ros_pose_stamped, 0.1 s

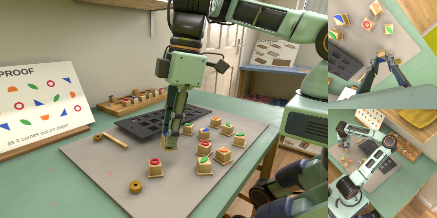R 277 380 92, 8 14 -99, -83 55 1, 25. Base. Camera 27 672 301, 63 -69 -36, -74 -67 0
pose: {position: {x: 0.2765, y: 0.3797, z: 0.0922}, orientation: {x: -0.471, y: 0.878, z: 0.042, w: 0.070}}
gripper: {position: 0.0247}
base: {forward: 0.0000, left: 0.0000, turn_left: 0.000}

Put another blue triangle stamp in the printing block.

pose: {position: {x: 0.3197, y: 0.3462, z: 0.0924}, orientation: {x: -0.433, y: 0.898, z: 0.034, w: 0.070}}
gripper: {position: 0.0138}
base: {forward: 0.0000, left: 0.0002, turn_left: 0.000}
